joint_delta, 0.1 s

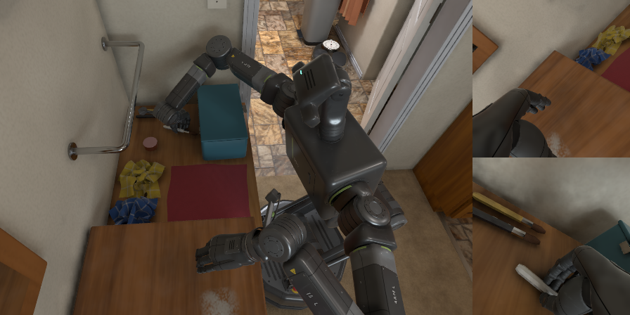R joints 112 66 -124 98 73 -98 152, 428 -490 16, -1 0 -100, -48 -88 0, 11, tips 15 33 125, 21 59 126, 4 59 125, -13 57 122, -28 55 109. L joints 115 66 -70 130 91 -83 41, 420 200 278, 0 0 -100, -91 42 0, 96, tips 15 12 123, 21 -106 124, 4 -106 125, -13 -107 122, -28 -104 102. Torso joints 157. Base. Camera 503 442 1021, -21 -56 -80, -95 31 3

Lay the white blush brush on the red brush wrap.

R517505499507498494488489t500515495i499491497m500497499r500498499l500500500 B500500500
